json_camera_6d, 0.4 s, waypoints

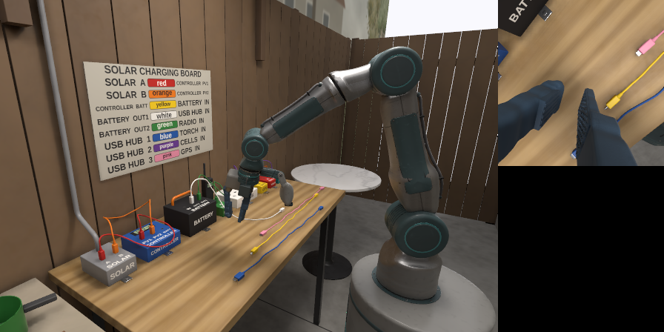R -32 158 895, -20 88 42, 97 23 -3, 22. Base. Camera 513, 0 -96 -27
{"arm": {"position": [-0.032, 0.158, 0.895], "rotation": [0.122, -0.405, 0.906, 0.972, 0.235, -0.026], "gripper": 0.022}, "base": [0.000, 0.000, 0.000]}

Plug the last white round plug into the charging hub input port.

{"arm": {"position": [-0.032, 0.158, 0.896], "rotation": [0.832, -0.070, 0.551, 0.519, 0.451, -0.726], "gripper": 0.022}, "base": [0.000, 0.001, 0.000]}
